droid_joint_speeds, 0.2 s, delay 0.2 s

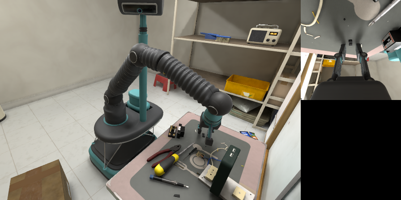R joints -87 35 75 23 84 56, 3 602 26, -41 -19 -89, 43 -91 0, 28. Torso joints 151. Camera 564 737 477, -67 -55 -49, -65 76 3

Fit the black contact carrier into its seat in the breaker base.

[0.01, 0.00, 0.02, 0.01, -0.03, 0.02, 0.71, 0.000]
